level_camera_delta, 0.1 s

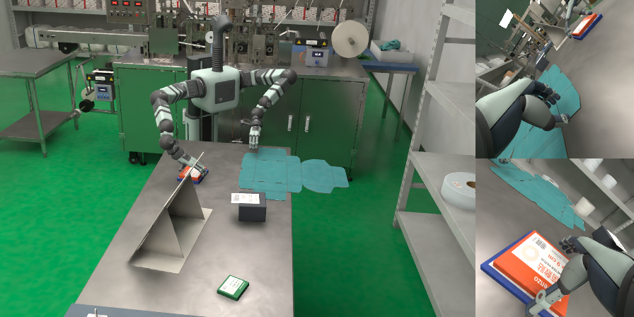R -181 986 1857, 11 97 21, 96 -5 -27, 81, tips 12 -26 94, 17 102 96, 3 102 98, -11 101 95. L 108 976 2147, -4 96 -29, 11 29 95, 31, tips 13 -18 104, 18 -61 105, 3 -61 105, -10 -62 102. Base. Camera 1814, 1 44 90, 100 -3 0

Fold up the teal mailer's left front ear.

R500500500t501502501i500500500m500500500r500501499 L500500500500500500501t500500500i500499500m500501500r500500500 B500500500
